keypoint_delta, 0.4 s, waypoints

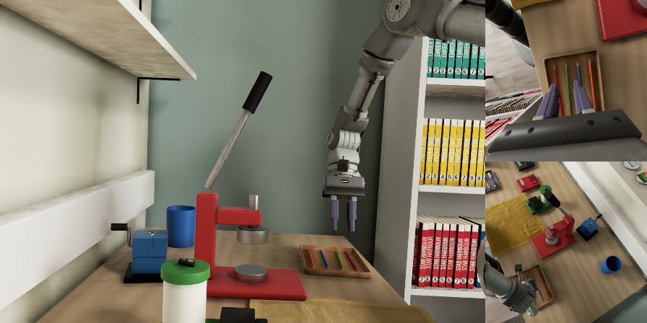R 252 210 939, -3 95 -32, -100 -1 6, 30. Camera 309, 0 7 100, 100 -4 0

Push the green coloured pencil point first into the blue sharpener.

R503532513497499495497500502
